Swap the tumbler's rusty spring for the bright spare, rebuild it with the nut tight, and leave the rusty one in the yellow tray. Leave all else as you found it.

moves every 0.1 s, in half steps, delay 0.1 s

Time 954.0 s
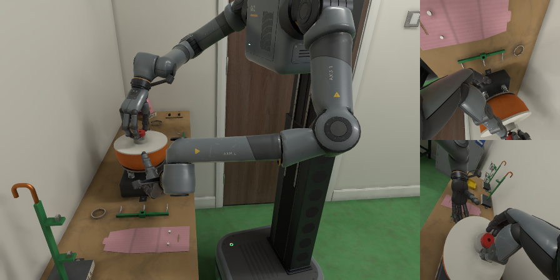C526 R447591452501600501455501411040t517518624i526575625m506575624r487540567e484539559 L457609419445490583502401490096t517513622i529394623m506393625r482393621e572561382

R501500498500614500500
R499500498501612502500
R498500499501614502500
R500500500502616501500
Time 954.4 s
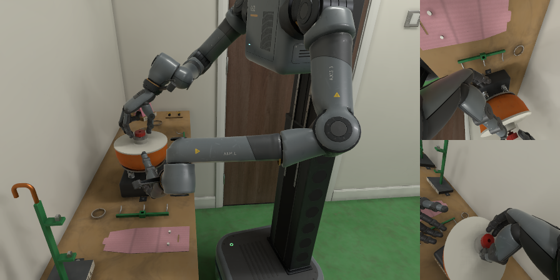C526 R447591452501600499404501472040t517518624i526575625m506575624r487540567e493554548 L457609419445490583502401490096t517513622i529394623m506393625r482393621e572561382

R500500500502612501500e523526388
R502500501504576501500
R502498501504532501500
hold
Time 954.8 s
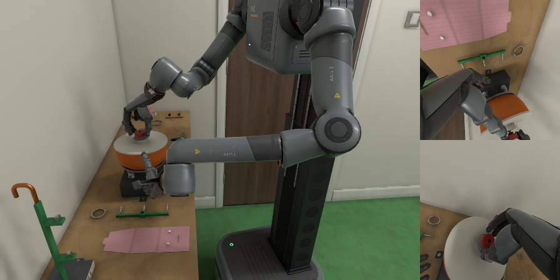C526 R447591451501600499407501537040t517518624i526575625m506575624r487540567e498560528 L457610418445490583502401490096t517513622i529394623m506393625r482393621e572561382

hold
hold
hold
Rt500505500i499494500m500496500
